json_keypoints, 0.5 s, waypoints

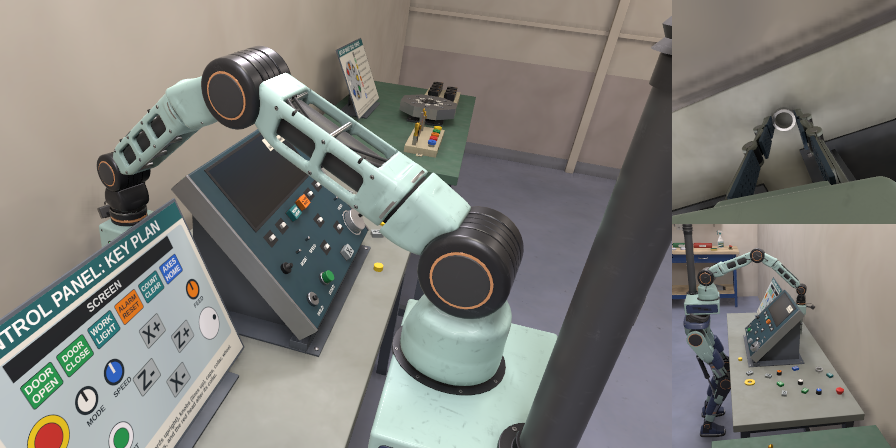R 627 -156 827, -1 -1 -100, -11 -99 1, 37. Base. Camera 68 563 1480, 20 -86 -47, -96 -28 9
{"arm": {"points": [627.2, -155.6, 946.9, 629.6, -127.9, 826.7, 623.5, -184.9, 827.1]}, "base": [0.0, 0.0, 0.000]}

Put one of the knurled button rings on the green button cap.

{"arm": {"points": [648.3, -78.6, 1081.9, 646.6, -54.9, 961.8, 648.2, -103.0, 961.9]}}
